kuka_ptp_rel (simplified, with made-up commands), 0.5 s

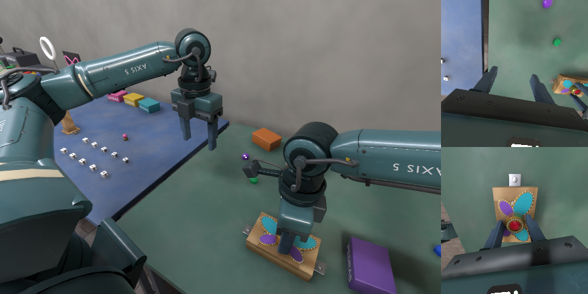R joints 109 -7 -108 90 -70 71 159, 362 112 48, 0 0 -100, 93 36 0, 46. L joints 102 75 -86 108 -82 103 -141, 400 376 141, 0 -1 -100, 10 -100 1, 70. Torso joints 262. Base. Camera 97 56 427, 63 52 -58, 64 -77 0

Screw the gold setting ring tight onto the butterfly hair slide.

R: PTP_REL {A1 2.76, A2 0.86, A3 2.86, A4 -0.38, A5 2.66, A6 3.15, A7 -1.00}
R: GRIP(85.7)
